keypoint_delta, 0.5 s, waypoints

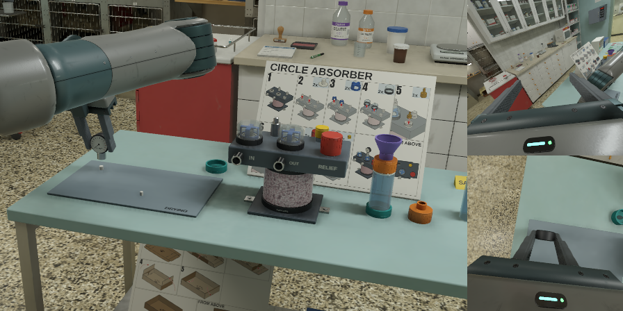R -314 499 1300, 10 93 36, 97 -1 -25, 49. L -519 132 1316, 81 20 55, 53 17 -83, 128. Base. Camera 575, 1 37 93, 100 -3 0

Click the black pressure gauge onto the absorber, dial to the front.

R593414476511500497489501503 L500500499500500501500499501 B500500500
